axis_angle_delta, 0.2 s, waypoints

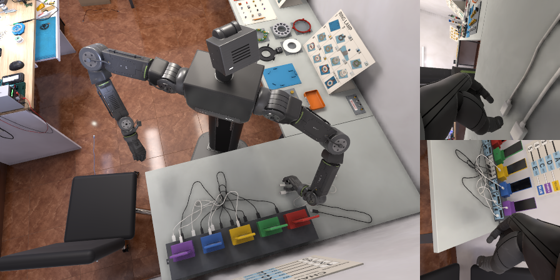R 337 -340 966, 39 -18 -90, 42 91 0, 15, tips 13 20 105, 13 59 105, 6 37 62, -8 34 55, -18 33 50. L 212 413 815, 18 -52 -84, 94 34 0, 16, tips 13 -19 104, 13 -59 105, 5 -37 62, -8 -34 55, -18 -33 50. Base. Camera 585 119 2103, -36 -12 -93, -30 95 -1

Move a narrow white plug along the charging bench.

right position: 0.0 0.0 0.0; thumb: 0.0 0.0 0.0; index: 0.0 0.0 0.0; middle: 0.0 0.0 -0.1; ring: 0.0 0.0 0.0; little: 0.0 0.0 -0.1
left position: 0.0 0.2 -1.7; rotation: -0.95 -0.30 -0.10 2.5; gripper: 1.5; thumb: 0.0 0.0 0.0; index: -0.1 -0.1 0.0; middle: 0.0 0.0 0.0; ring: 0.0 0.0 0.0; little: 0.0 0.0 0.0
base: 0.0 0.0 0.0
